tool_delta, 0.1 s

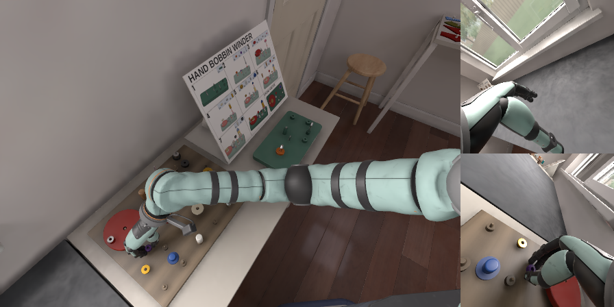R -185 592 159, 0 100 0, -83 0 -56, 12, tips 13 27 105, 20 51 106, 5 51 106. L -112 294 -304, 0 100 0, 100 0 8, 81, tips 13 10 103, 18 -89 104, 3 -90 105. Base. Camera 612, 2 79 61, 100 -3 0

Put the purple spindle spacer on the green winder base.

R500499501500500500488t500504498i500498498m500498498 L500500500 B500500500
